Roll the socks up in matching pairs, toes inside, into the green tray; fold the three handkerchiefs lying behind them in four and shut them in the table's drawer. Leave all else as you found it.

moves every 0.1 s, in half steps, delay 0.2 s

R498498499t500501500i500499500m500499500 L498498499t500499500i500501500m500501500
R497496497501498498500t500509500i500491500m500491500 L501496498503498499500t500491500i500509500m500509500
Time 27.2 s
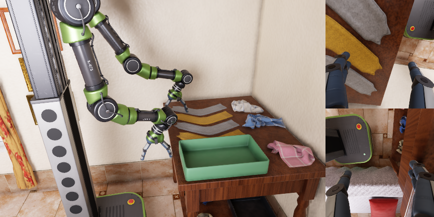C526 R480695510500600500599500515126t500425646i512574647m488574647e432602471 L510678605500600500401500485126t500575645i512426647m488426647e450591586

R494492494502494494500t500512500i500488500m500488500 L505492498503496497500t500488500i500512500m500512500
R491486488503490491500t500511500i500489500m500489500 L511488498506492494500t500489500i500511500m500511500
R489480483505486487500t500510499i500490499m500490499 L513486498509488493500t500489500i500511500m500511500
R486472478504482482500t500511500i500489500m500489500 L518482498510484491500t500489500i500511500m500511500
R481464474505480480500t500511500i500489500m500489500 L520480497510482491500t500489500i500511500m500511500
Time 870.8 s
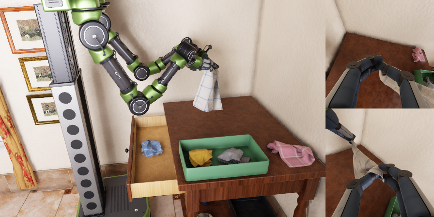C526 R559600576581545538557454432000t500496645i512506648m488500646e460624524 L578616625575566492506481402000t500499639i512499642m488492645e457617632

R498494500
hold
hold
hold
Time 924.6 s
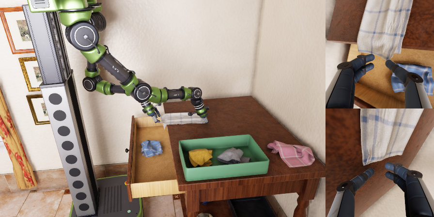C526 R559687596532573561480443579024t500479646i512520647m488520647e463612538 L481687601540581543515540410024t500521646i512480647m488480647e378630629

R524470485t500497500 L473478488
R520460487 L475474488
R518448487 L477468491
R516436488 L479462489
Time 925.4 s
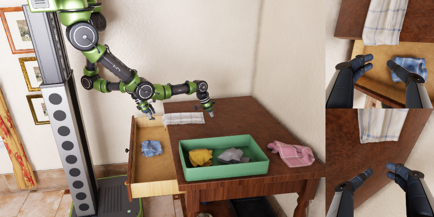C526 R566675592532573561480443579030t500476646i512523647m488523647e467610537 L473679597540581542515540409030t500524646i512477647m488477647e374629633

R505446497 L490470497
R502464498 L494480497
R500478498
hold
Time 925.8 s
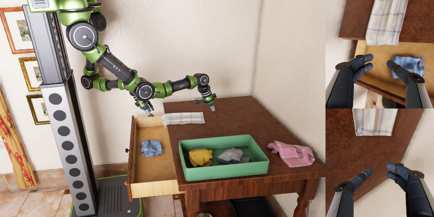C526 R567665591532573561480443579030t500476646i512523647m488523647e467610536 L472673597540581542515540410030t500524646i512477647m488477647e374628634

hold
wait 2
L500498500
L502498500 B498500500
L506498501 B496500500
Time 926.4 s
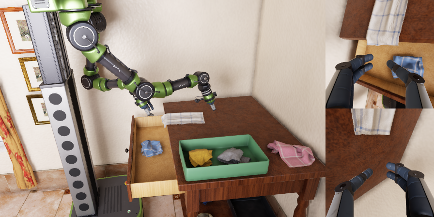C526 R567663591532573561480443579030t500476646i512523647m488523647e467610536 L472673597539581543515540410030t500524646i512477647m488477647e374628634

L510498499 B494500500
L516498500 B492500500
L522498501 B490500500
L528498504 B489500500
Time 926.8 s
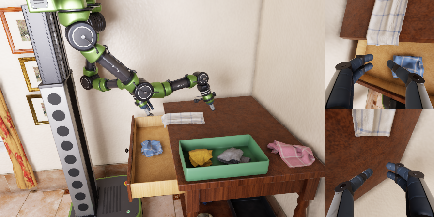C526 R566663591532573561480443579030t500476646i512523647m488523647e465610536 L471673597539582542515540410030t500524646i512477647m488477647e373629634

L530498504 B488500500
L534500505 B486500500
L538500506 B485500500
L538498506 B484500500
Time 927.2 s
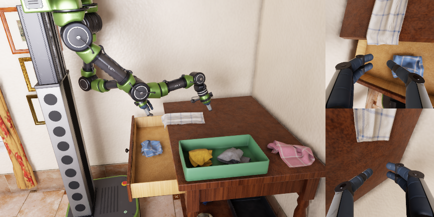C526 R561663590532573561480443579030t500476646i512523647m488523647e461610535 L471672596539582543515540410030t500524646i512477647m488477647e371629630

L540498506 B484500500
L542498506 B483500500
L544498506 B483500500
L544498504500500498500 B483500500
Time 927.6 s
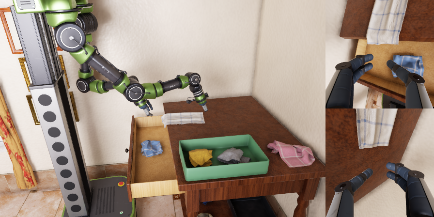C526 R554663589532573561480443579030t500476646i512523647m488523647e454610534 L470673596539582543515540410030t500524646i512477647m488477647e369630626

L542500506 B484500500
L542498506 B485500500
L540500506 B485500500
L538498506 B486500500
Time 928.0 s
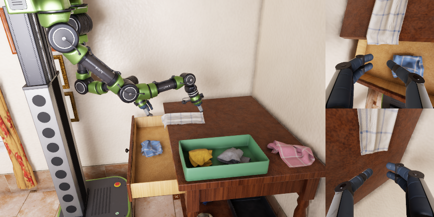C526 R547663588532573561480443579030t500476646i512523647m488523647e448610533 L470672596540581543515540410030t500524646i512477647m488477647e367631622

L532500505 B488500500
L528498504 B490500500
L526498504 B491500500
R500500500 L520500503 B493500500
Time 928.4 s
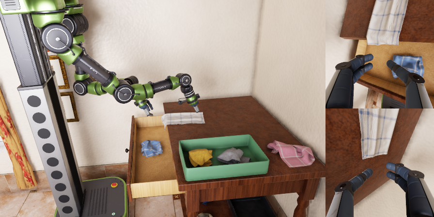C526 R542663587532573561480443579030t500476646i512523647m488523647e442610532 L471672596540581543515540410030t500524646i512477647m488477647e366632619

L514498500 B495500500
L508498499 B497500500
hold
L502500500
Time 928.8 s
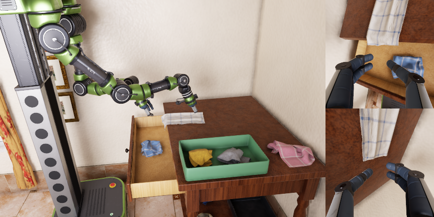C526 R539663587532573561480443579030t500476646i512523647m488523647e439610532 L471672597540581543515540410030t500524646i512477647m488477647e366632617

hold
hold
hold
R496496497
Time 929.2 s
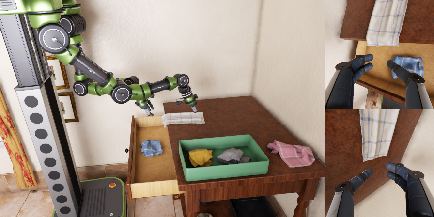C526 R539663587532573561480443579030t500476646i512523647m488523647e439610532 L472673597540581543515540410030t500524646i512477647m488477647e366632617

R495492491502506500500 L498500502502502498500i500499500m500499500
R492488483504510499500 L498502502504506499500
R490482472506518499500 L497504504506510499500
R487476464507524497500 L495504503509512497500
R482470455509530497500 L495506505509514497500
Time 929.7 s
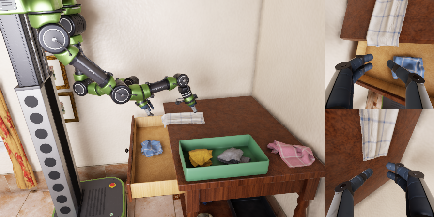C526 R539663586533572561481442579030t500476646i512523647m488523647e438611531 L472673597541581543514541410031t500524646i512477647m488477647e366632617

R481466449510534498500 L495506507511516496500
R478462442512538498500 L497508510513518496500
R479460438515542496500 L497510510513520494500
R477458436515546496500 L496512512515522494500
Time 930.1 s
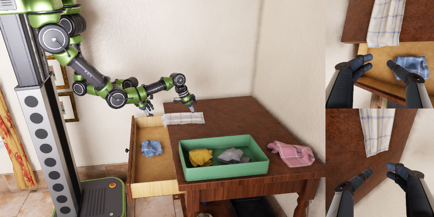C526 R537659580543569558492439579030t500476646i512523647m488523647e432616528 L472674598545578543509545411031t500524646i512476647m488476647e364632618

R477458436515548496500 L494512511517524494500
R479460438515548496500 L494512513517526494500
R479464440515548496500 L496512512517526494500
R480470442515548496500 L496514512517526494500
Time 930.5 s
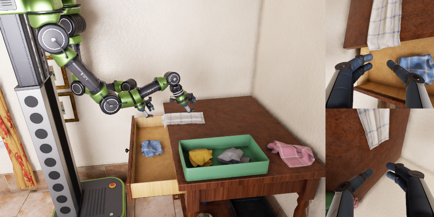C526 R534652570557564551509433574030t500476646i512523647m488523647e425621523 L471675599552573544500551414031t500524646i512476647m488476647e361632619

R482474443515546496500 L496514512517526494500
R486480445516546498500 L496514512517526494500
R488484448518544501500 L496514512517526492500
R489486450523542506500 L494516513517524492500
